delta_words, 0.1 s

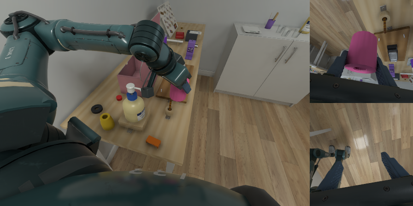R 486 307 14, 0 100 -1, 94 0 -33, 84. L 83 272 350, 47 80 37, -62 0 79, 57. Base. Head 35 46. Camera 535, 0 72 70, 100 0 0

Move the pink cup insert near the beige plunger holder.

R right 0 L right 5 down 64 near 8 cw 2 close 6 B500500500 E499500
